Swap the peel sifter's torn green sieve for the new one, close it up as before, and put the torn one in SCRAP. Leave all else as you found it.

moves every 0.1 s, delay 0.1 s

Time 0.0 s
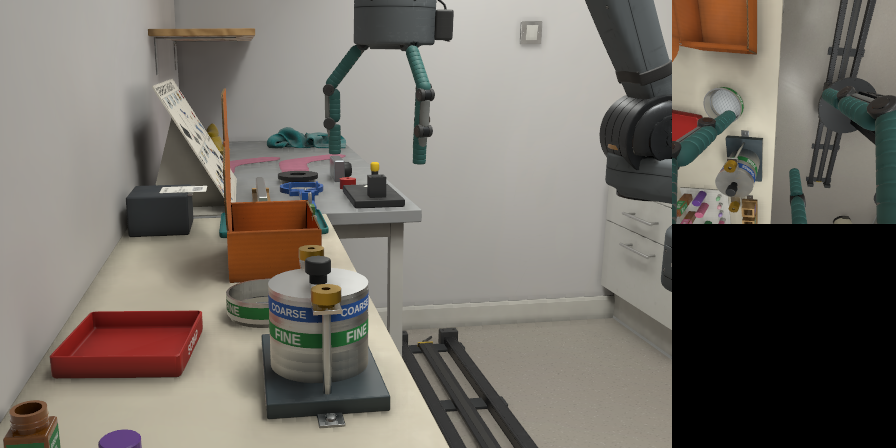C513 R516532479499600501560500580128e576459481

hold
R500498500
R500492500e500492500
R500485500e500483500
R500479500e500479500
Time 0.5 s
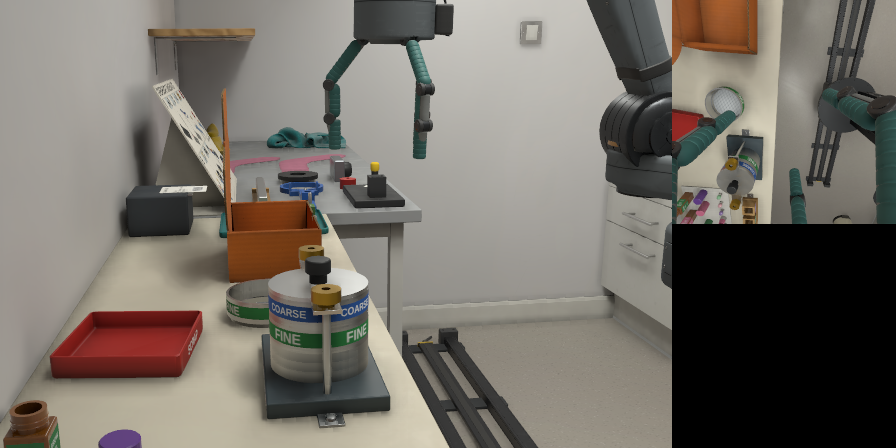C513 R516529479499600501560500580128e576455481

R500474500e500479500
R500474500e500479500
R500478500e500479500
R500481500e500479500
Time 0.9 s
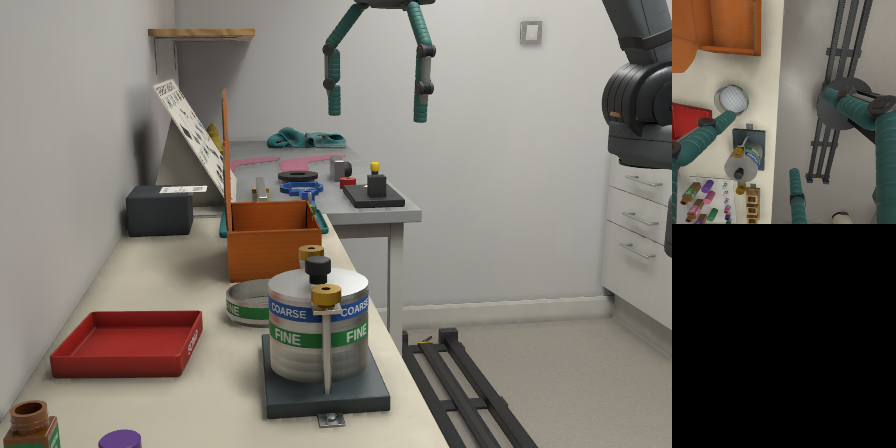C513 R516517479498600501560500580128e576446481

R500480500e500479500
R500479500e500479500
R500479500e500479500
R500481500e500479500
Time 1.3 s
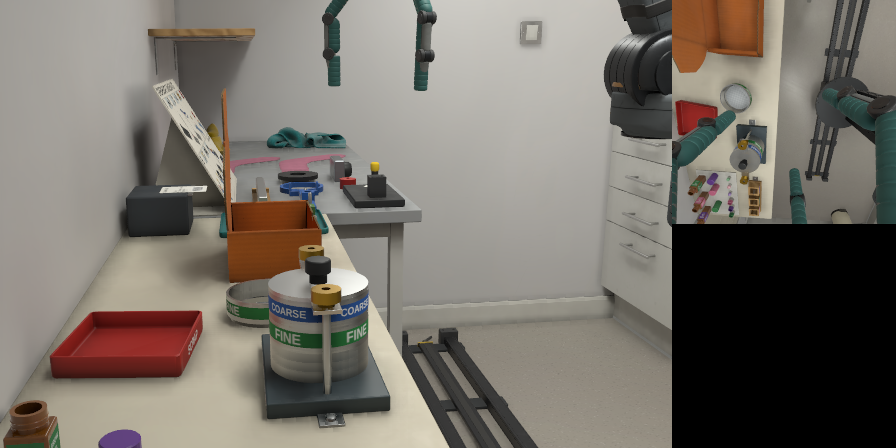C513 R516508479499600501560500580128e576436481

R500487500e500480500
R500494500e500489500
hold
hold
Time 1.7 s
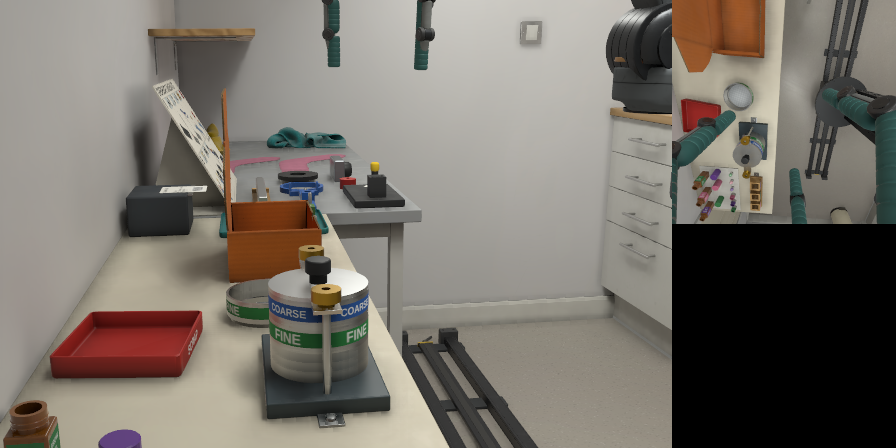C513 R516505479499600501560500580128e576431481

hold
hold
R496506493500512500460
R491513485499526500460
R489516482499538500460
